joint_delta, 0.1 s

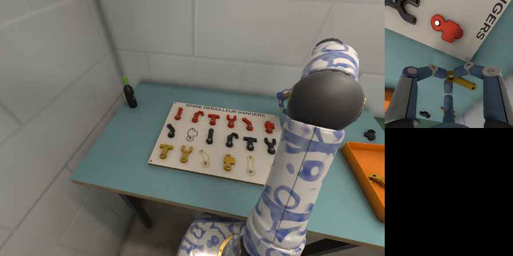R joints 14 26 -20 79 9 75 -16, 504 -232 1038, 1 -1 -100, 95 -30 1, 16, tips 0 -12 131, 17 9 131, -15 8 130. Torso joints 486. Base. Camera 19 151 1509, 67 0 -74, -1 -100 0

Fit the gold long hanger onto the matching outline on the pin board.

R446380499668459451536485t500507495i487494491m512495493 B500500500
